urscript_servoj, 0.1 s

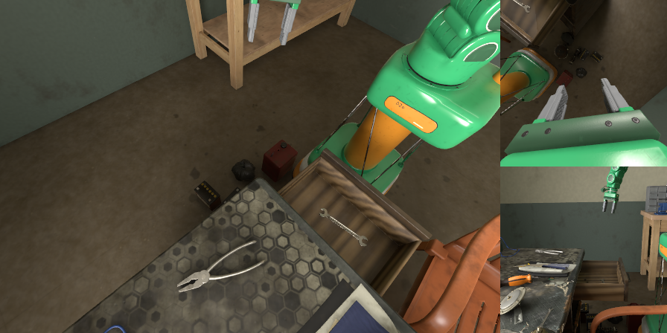R joints 38 4 1 29 7 15 83, 470 -283 986, 17 3 -98, 79 -60 12, 64. Camera 842 62 1293, -34 -34 -88, -75 66 3
servoj([0.6574, 0.0756, 0.0256, 0.5097, 0.1215, 0.2541, 1.4522])
rq_move(81)

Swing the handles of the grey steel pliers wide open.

servoj([0.6207, 0.0768, 0.0258, 0.5201, 0.1764, 0.2280, 1.5133])
rq_move(109)
